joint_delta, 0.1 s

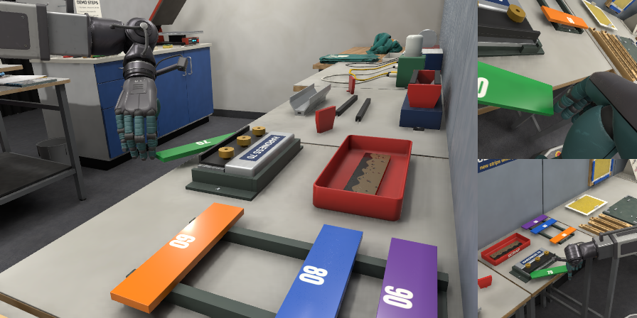R joints -23 83 51 -34 -97 112, 551 98 31, 0 0 -100, 3 -100 0, 58, tips 15 11 122, 21 84 123, 4 84 123, -12 85 119, -28 86 105. Torso joints 616. Base. Camera 686 -621 262, 5 94 -35, 100 -7 -4

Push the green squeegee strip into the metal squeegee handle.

R499501508500499500501t500499500i500500500m500501500r500500500l500499500 B500500500
